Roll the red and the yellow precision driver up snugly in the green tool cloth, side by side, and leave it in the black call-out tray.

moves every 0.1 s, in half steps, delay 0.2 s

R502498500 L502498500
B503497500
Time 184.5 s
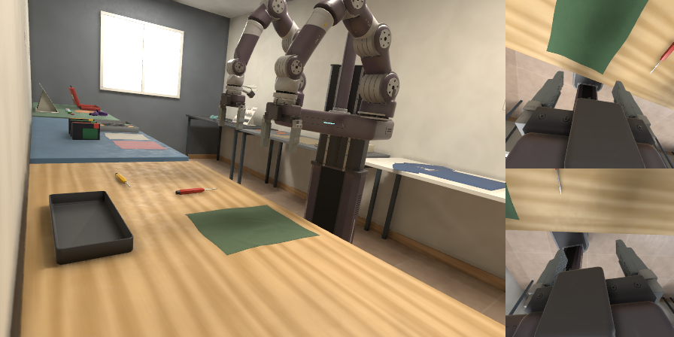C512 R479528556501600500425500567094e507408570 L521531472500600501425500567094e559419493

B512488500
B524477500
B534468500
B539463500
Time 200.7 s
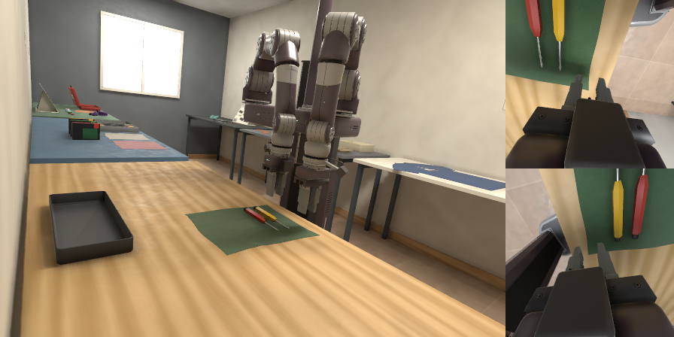C512 R526572490500600500418500442029e519450515 L547573459500600500582500557029e551446468

hold
R501498504 L499498504
hold
hold
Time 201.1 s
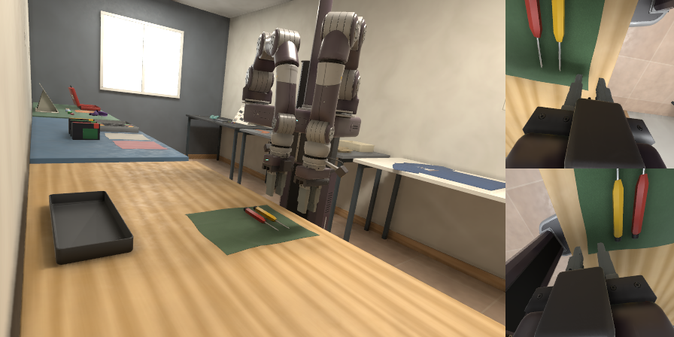C512 R526572490500600500418500443029e519450515 L547572459500600500582500557029e551446468

hold
R496526499 L496524501
R493550496 L494550499
R492554498497500505500e499534487 L495552497495500505500e500552492
R496540499492500510500e508522491 L496540499492500510500e506538489
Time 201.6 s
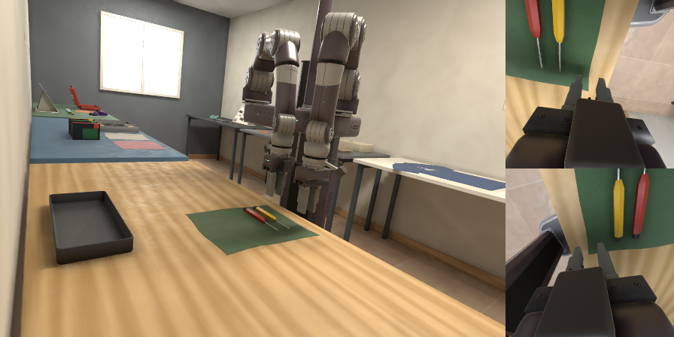C512 R525576490500600500418500443029e519455513 L547576459500600500582500557029e550451467

R502526502e513516495 L498524502494500509500e508526491
R501516504e507510495 L499514504e503518497
R500512502 L500510502
R500512502 L500510502
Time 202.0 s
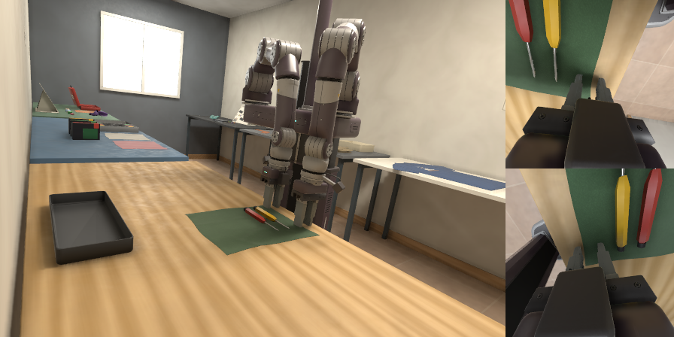C512 R525584489495600497418494443029e522460511 L546584459495600497582506557029e551457465

L500508502
R500504502
hold
hold
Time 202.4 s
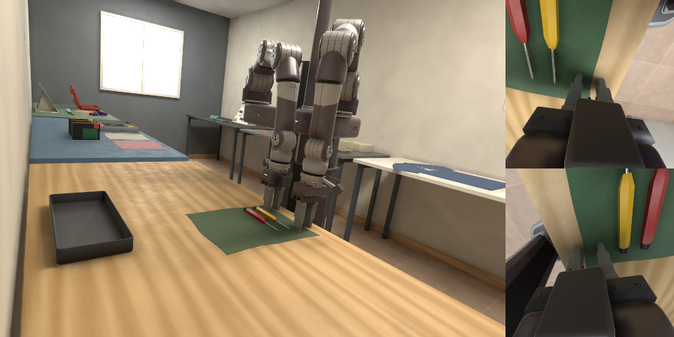C512 R525585489495600497418494443029e522461511 L546585459496600497582505557028e551458465

R498504502503500495495 L498506500501500496495
R496502499506500491489 L497502497506500491489
R491500496504500493500 L491502494
R489500494501500496492 L489502496500500498495
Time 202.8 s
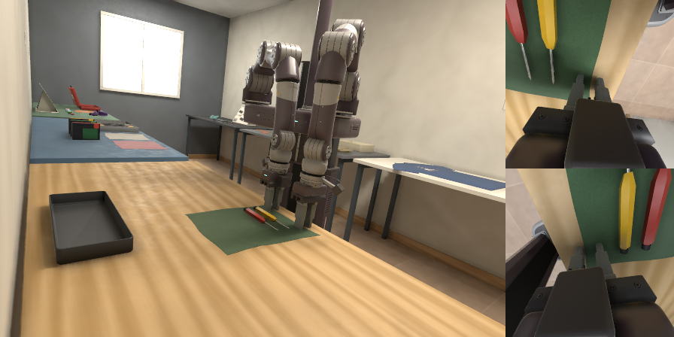C512 R525585489498600499418498443018e520461509 L546585458499600499582501557017e550458466

R489500496 L489502496
R493500496500500500495 L493502496500500500494
R493500496500500500495 L493502496500500500494
R492500498 L493502496
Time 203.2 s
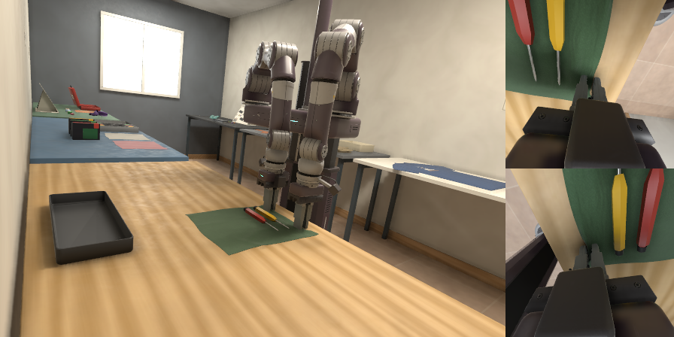C512 R523585488500600500418500442002e518461508 L544585457500600500582500558006e548458466

hold
hold
L500502500500500500490
hold
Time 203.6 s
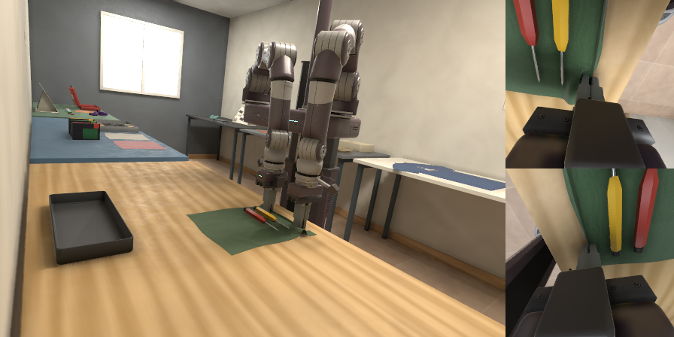C512 R522585487500600500418500443002e517461508 L543585457500600500582500557006e548458465

hold
hold
hold
R494482499 L495484497
R487464495 L487464493
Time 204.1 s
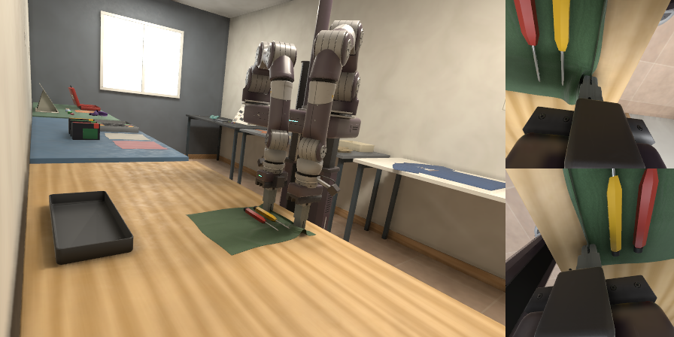C512 R522585487500600500418500443002e517461508 L543585457500600500582500557001e548458465

R476454487 L477454485
R467456483 L469454481
R458466475 L461466473e475474495
R451478471 L454478468e477488501
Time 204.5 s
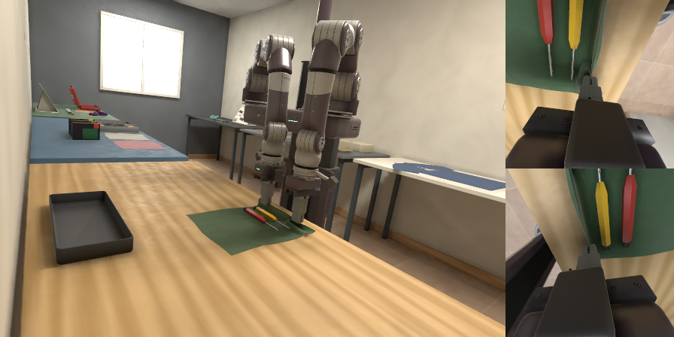C512 R516576483500600500418500443002e513454509 L538576453500600500582500557001e544450463

R447490468 L448488464
R447496468 L448494464
R447504470 L448502464
R447508470 L448506464498500500500
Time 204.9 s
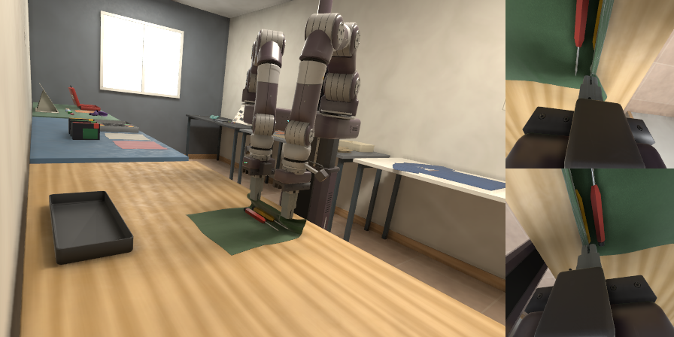C512 R506575476501600500418501443002e505454508 L528575446500600501582500557001e539450463

R452520473 L454518468
R459530479 L461528473
R470536485 L472534480
R481534492 L483530486
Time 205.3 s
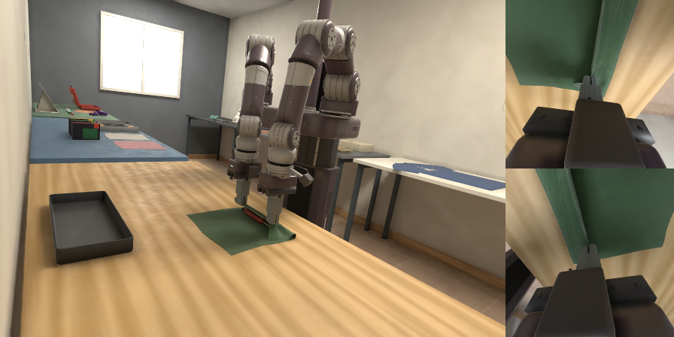C512 R498578470501600500418501443002e499460505 L519579440501600501582499557001e534456461

R488522497 L490520492
R492510500500500502513 L493506494498500500514
R494502501 L493498496
R493494496 L493494496
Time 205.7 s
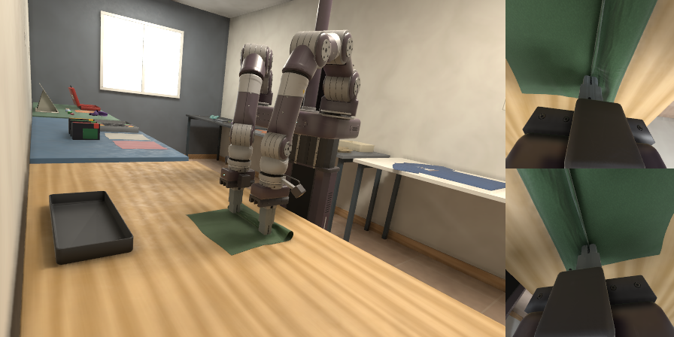C512 R495584469500600500418500443015e497466504 L516583438501600500582499557015e532461460

R491474494 L491474494
R486454497 L489454496500498502517
R479436520 L493444513500492502500
R469428549 L499446533500482500500
